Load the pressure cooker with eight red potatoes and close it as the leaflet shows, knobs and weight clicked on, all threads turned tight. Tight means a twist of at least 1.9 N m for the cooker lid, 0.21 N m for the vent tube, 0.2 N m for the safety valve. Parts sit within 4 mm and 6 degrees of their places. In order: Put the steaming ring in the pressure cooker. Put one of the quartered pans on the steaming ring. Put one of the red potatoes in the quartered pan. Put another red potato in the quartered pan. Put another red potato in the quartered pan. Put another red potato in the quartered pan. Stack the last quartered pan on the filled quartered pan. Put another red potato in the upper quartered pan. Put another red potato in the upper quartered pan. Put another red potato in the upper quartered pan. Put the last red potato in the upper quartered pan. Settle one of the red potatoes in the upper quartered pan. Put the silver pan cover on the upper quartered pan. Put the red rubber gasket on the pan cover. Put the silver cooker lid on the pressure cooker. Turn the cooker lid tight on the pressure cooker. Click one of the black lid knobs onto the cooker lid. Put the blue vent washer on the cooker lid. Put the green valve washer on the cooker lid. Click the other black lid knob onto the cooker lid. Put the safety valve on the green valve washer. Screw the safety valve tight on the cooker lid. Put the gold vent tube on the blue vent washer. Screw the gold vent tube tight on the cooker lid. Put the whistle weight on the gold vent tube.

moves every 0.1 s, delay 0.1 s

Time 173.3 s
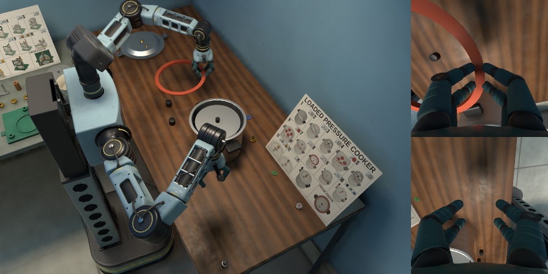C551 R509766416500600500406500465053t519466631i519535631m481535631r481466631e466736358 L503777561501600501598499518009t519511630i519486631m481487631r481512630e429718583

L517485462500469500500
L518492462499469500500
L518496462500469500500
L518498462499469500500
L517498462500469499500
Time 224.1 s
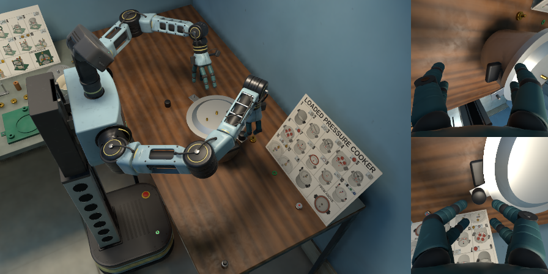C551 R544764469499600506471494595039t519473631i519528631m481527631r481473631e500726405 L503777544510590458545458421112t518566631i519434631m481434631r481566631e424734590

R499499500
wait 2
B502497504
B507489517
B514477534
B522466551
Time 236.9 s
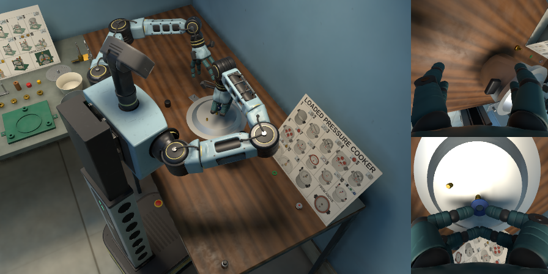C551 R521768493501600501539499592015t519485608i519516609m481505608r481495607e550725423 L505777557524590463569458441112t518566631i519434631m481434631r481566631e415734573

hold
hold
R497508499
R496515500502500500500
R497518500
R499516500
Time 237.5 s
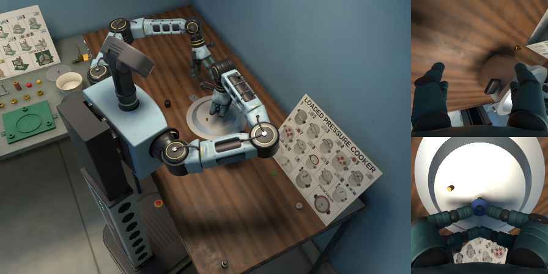C551 R520770493500600501540499592015t519485608i519516609m481505608r481495607e550726423 L505777557524590464569458441112t518566631i519434631m481434631r481566631e415734573

R499513499
R499511499
R499508499
hold
hold
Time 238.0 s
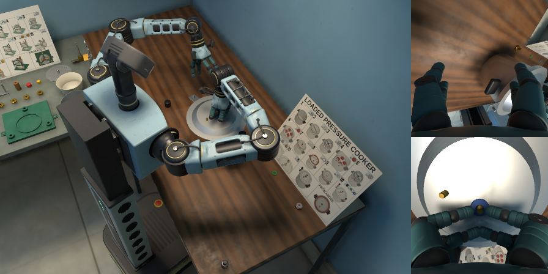C551 R520775493500600502540498592015t519485608i519516609m481505608r481495607e550729422 L505777557524590464569458441112t518566631i519434631m481434631r481566631e415734573

hold
R500499499t500511493i500482485m500487488r500513488
R500498499t500504498i500493496m500495497r500505497
Rt500499500i500501500m500501500r500499500
R499498499t500497500i500504500m500503500r500497500
Rt500494500i500506500m500505499r500495499
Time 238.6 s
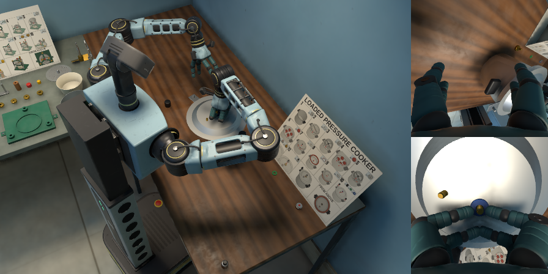C551 R520776493500600502540498592015t519485609i519516609m481506608r481494608e550729422 L505777557524590464569458441112t518566631i519434631m481434631r481566631e415734573

R500496498500501500500t500489502i500511502m500518501r500482501
R504484495500505500500t500492501i500507501r500483502
R511472491500511500500r500486502
R522473482500523501500
R533483474500534501500m500503500e500495466
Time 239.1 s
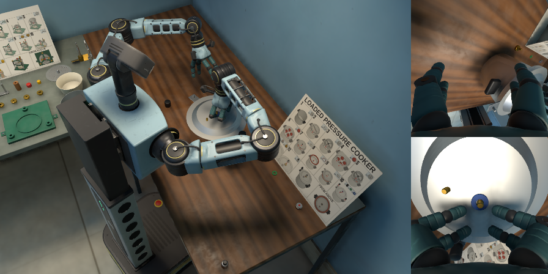C551 R521772492500600502544498590034t519474610i519525610m481523610r481478609e550728421 L505777557524590463569458441112t518566631i519434631m481434631r481566631e415734573

R541494467499543501500e499498458
R544499465499546501500
R545500465499546500500
R544501465499546500500
R544501466499546500500
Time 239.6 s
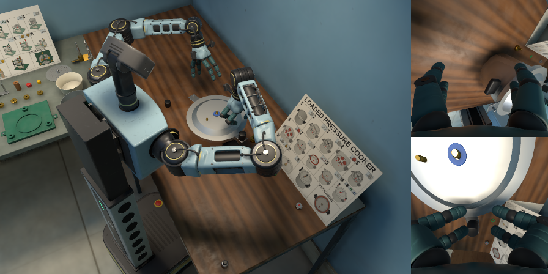C551 R537767480499600502585500552035t519475610i519525610m481525610r481475610e550727405 L505777557524590464569458441112t518566631i519434631m481434631r481566631e415734573

R544501465499547500500
R545504465499547500500
R544510465499546500500
R543524467499545500500
R541539469499542499500
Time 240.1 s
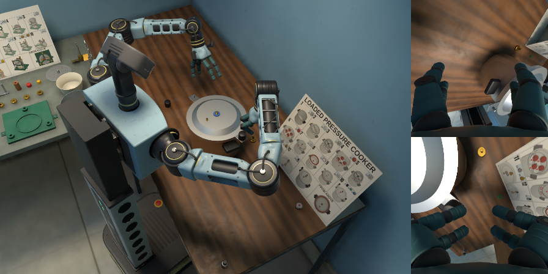C551 R556769466499600501599501488035t519475610i519525610m481525610r481475610e546731391 L505777557524590464569458441112t518566631i519434631m481434631r481566631e415734573

R535557473499536499500
R527569478499529499500
R520577483499522499500e498515492
R516578487499517499500e500513497
R511568490500513499500
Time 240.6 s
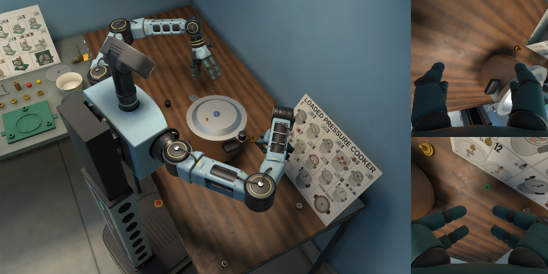C551 R570791455499600500581501442035t519475610i519525610m481525610r481475610e543737383 L505777557524590464569458441112t518566631i519434631m481434631r481566631e415734573

R507554493500508499500
R503533496
hold
R499505500501501499500
hold
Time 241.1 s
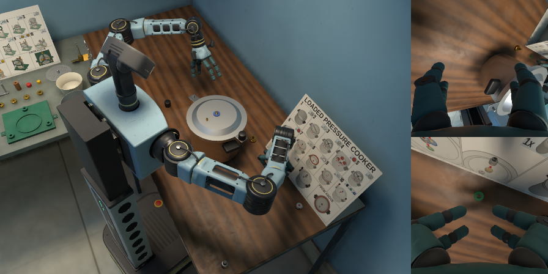C551 R573812452499600499573500432035t519475610i519525610m481525610r481475610e543741383 L505777557524590464569458441112t518566631i519434631m481434631r481566631e415734573

hold
hold
R499500500t500501499i500498499m500498499r500502499
R499503500t500504498i500494497m500493497r500506497
R499515500t500502499i500498499m500497499r500503499
R499527500t500500501i500501500m500501500r500499500
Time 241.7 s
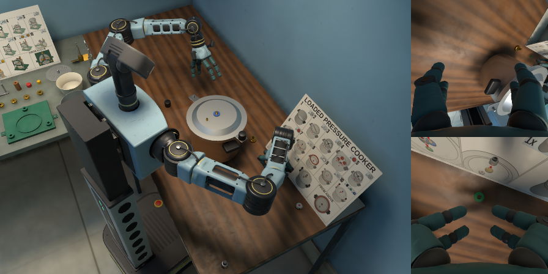C551 R573813452500600500573500432032t519476609i519524609m481524609r481476609e543741383 L505777557524590464569458441112t518566631i519434631m481434631r481566631e415734573

R499532500t500499501i500502501m500503501
R499529499m500502501r500498501
R499519499
R499509499500499499500
hold
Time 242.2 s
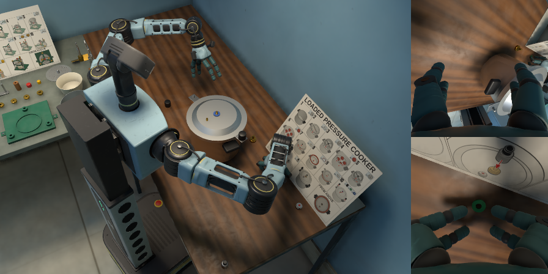C551 R573824452499600500573500432031t519476609i519524609m481524609r481476609e544744385 L505777557524590464569458441112t518566631i519434631m481434631r481566631e415734573

hold
hold
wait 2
R498499501
hold
hold
